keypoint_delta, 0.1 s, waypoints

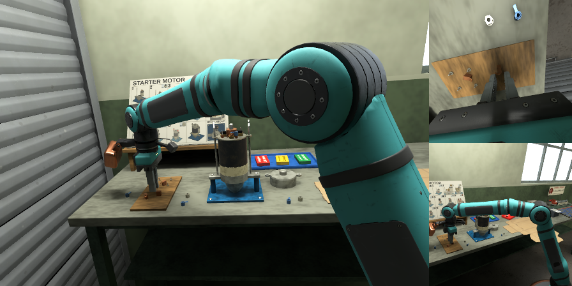R -220 345 746, 0 100 0, -7 0 -100, 18. Camera 385, -2 28 96, 100 8 0

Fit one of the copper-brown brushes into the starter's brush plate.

R500506500500500501499500501
